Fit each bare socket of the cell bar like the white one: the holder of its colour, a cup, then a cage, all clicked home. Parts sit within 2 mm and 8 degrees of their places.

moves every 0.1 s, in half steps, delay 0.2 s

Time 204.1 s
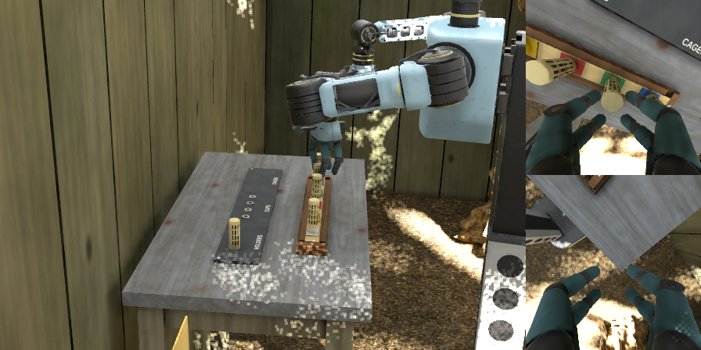C521 R570642768500600500433500574034t518475631i519525631m481525631r481474631e646582777 L540663698501600501471499596033t519524631i519475631m481479630r481521630e524599622

Lr500502501
hold
Lm500499500
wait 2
L502480496t500502500i500498500m500498500r500502500
L502458496
L499434492
L493422485
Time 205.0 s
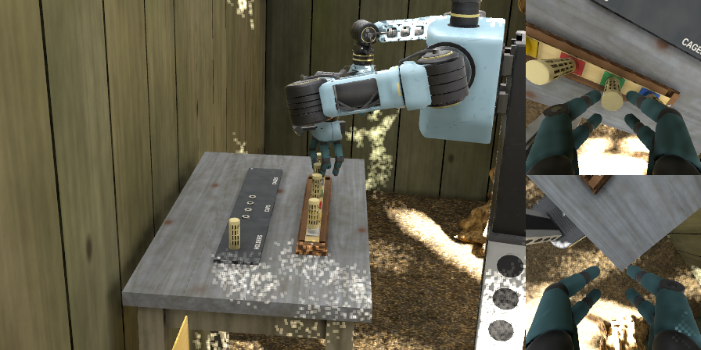C521 R570642768500600500433500574034t518475631i519525631m481525631r481474631e646582777 L540662698501600502471499596033t519525631i519476631m481476631r481524631e524599622

L474426460
L456444432
L437466403
L426484386
L421494378498500500500
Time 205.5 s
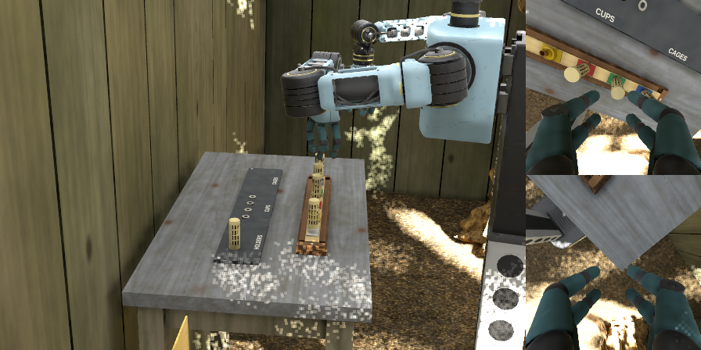C521 R570642768500600500433500574034t518475631i519525631m481525631r481474631e646582777 L537649693501600502470498596036t519526631i519474631m481474631r481526631e521593616

L419500375
L419500375
L419500375
L419500375
L419502375
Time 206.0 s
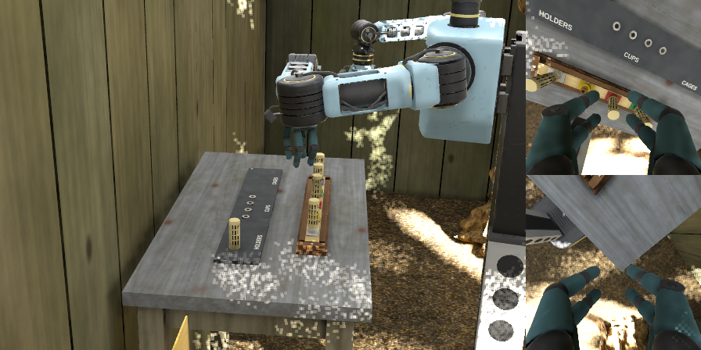C521 R570642768500600500433500574034t518475631i519525631m481525631r481474631e647582777 L520647669501600502471498596036t519526631i519474631m481474631r481526631e519591592

L419502375e534484409
L419502375
L419506377
L424516384
L435544399
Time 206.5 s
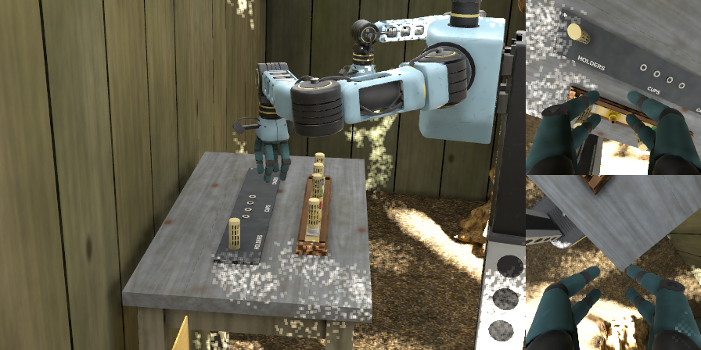C521 R570641768500600500433500574034t518475631i519525631m481525631r481474631e647582777 L503647644501600502471499596036t519526631i519474631m481474631r481526631e525588570

L449568418
L467576447498500502500
L481568470
L495546486
L499522494498500502500
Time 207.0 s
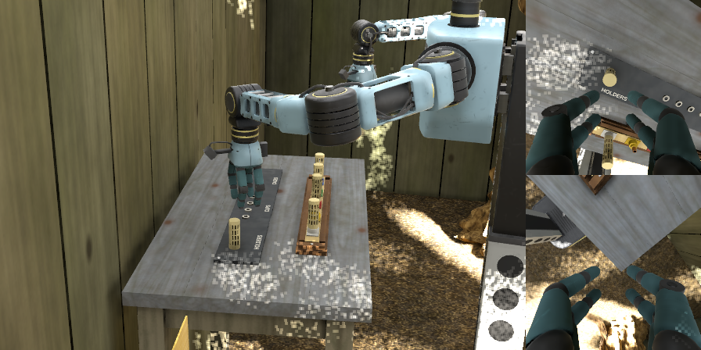C521 R570641768500600500433500574034t518475631i519525631m481525631r481474631e646582777 L490656625501600501471499596036t519526631i519474631m481474631r481526631e531590561

L502508498
hold
hold
hold
hold
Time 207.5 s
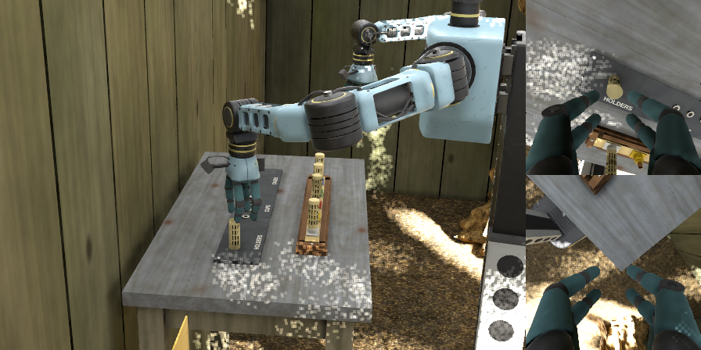C521 R570641768500600500433500574034t518475631i519525631m481525631r481474631e646582777 L489662623500600500471500596036t519526631i519474631m481474631r481526631e531592561

hold
hold
L502498500
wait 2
L502508502
L502518502
L502526502
L502528502
L504526500
L504520500
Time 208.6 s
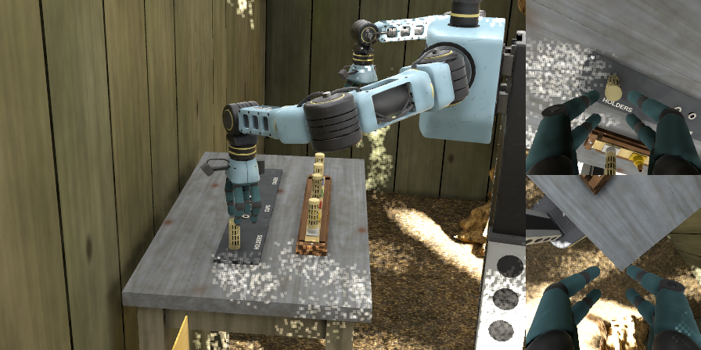C521 R570641768500600500433500574034t518475631i519525631m481525631r481474631e646582777 L489664624500600500471500596036t519526631i519474631m481474631r481526631e531593562

L502512498
hold
hold
hold
Lt500494500i500507500m500506500r500494500
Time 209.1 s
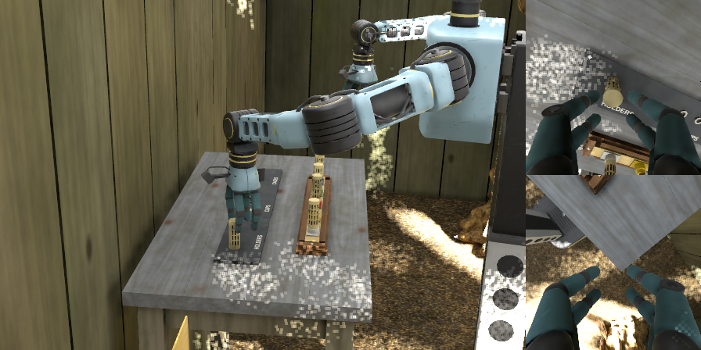C521 R570641768500600500433500574034t518475631i519525631m481525631r481474631e646582777 L489668624500600500471500596036t519526631i519474631m481474631r481526631e531594563

Lt500488500i500513500m500512500r500488500
Lt500488500m500512500r500488500
Lt500498499i500504499m500503499r500496499
Lt500497498i500508496m500506497r500494497
Lt500495497i500511495m500506497r500493497
Li500510496
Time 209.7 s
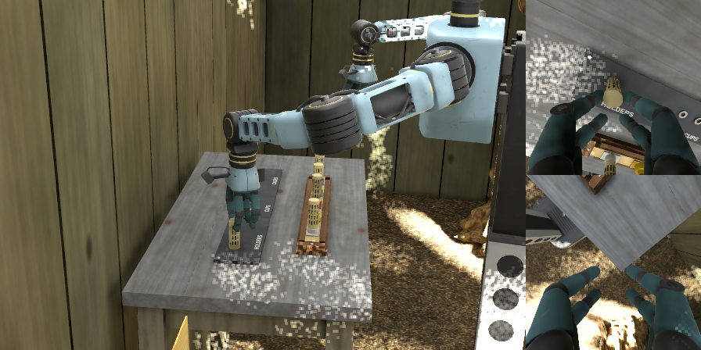C521 R570641768500600500433500574034t518475631i519525631m481525631r481474631e646582777 L489668624500600500471500596022t519519631i519481632m481484631r481516631e531594562

Lt500493498i500509497m500505498
Lm500503499
hold
hold
L504480500
L508460503
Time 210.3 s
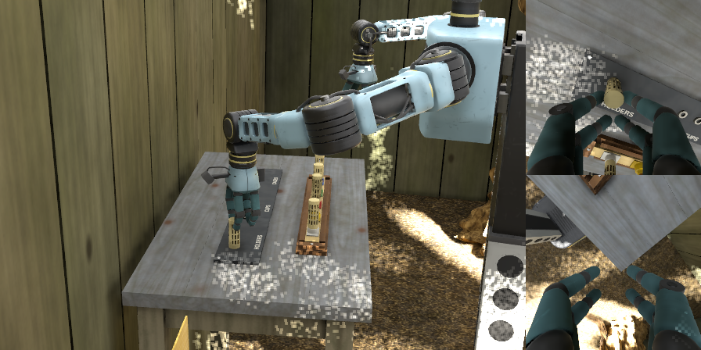C521 R570641768500600500433500574034t518475631i519525631m481525631r481474631e646582777 L489668624500600500471500596019t519518630i519483631m481491628r481509628e531594562

L527436516500502500500
L551426534500506500500
L579426551500510500500e494476503
L598436566500512500500e489480511
L611450575500512498500
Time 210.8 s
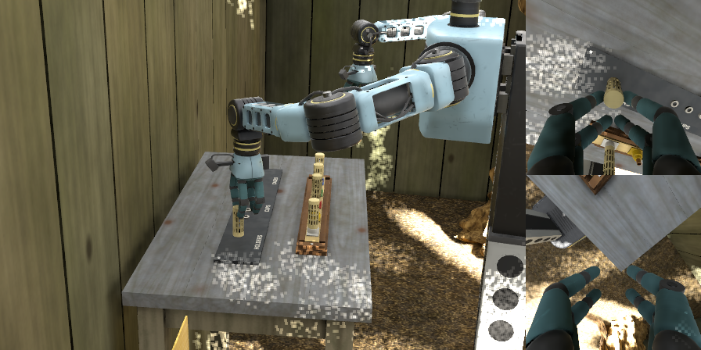C521 R570641768500600500433500574034t518475631i519525631m481525631r481474631e646582777 L494658627500600501472499596019t519518630i519483631m481491628r481509628e531591561

L617464578500512498500
L622478582500512498500
L624488581502514498500
L621502580502512498500
L613516574502510498500
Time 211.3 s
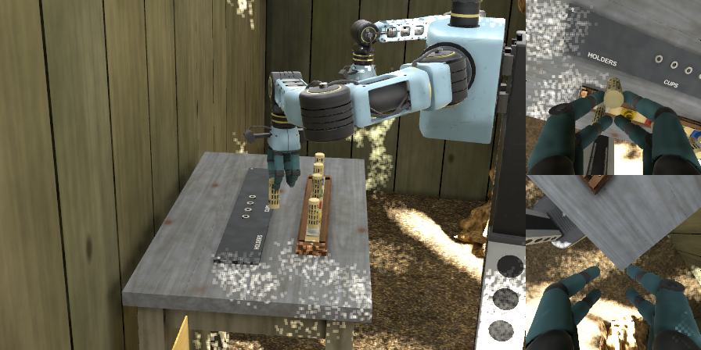C521 R570641768500600500433500574034t518475631i519525631m481525631r481474631e646582777 L516650643499600500481500598019t519518630i519483631m481491628r481509628e526590568

L589528556502508498500
L562534539502506498500
L536526519
hold
hold
